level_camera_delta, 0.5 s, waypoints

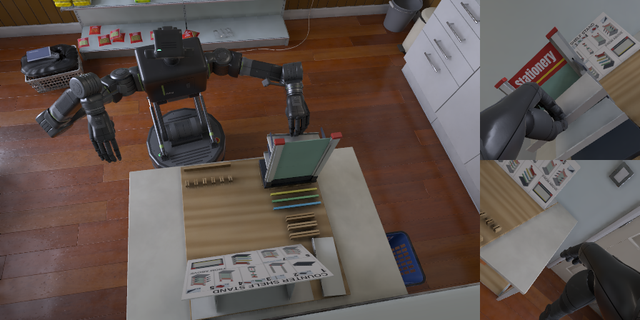R -402 946 572, 0 100 0, 32 0 -95, 96, tips 15 -12 123, 21 106 124, 4 106 125, -13 107 122, -28 104 102. L 236 951 643, 7 89 -46, -6 46 88, 0, tips 14 -40 124, 16 -52 125, 5 -53 125, -13 -51 121, -28 -50 110. Base. Camera 1981, 4 88 48, 100 -4 0

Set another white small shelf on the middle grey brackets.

R500500500 L497509498501495494500t505478491i503517492m500503498r500501499l500500500 B500500500
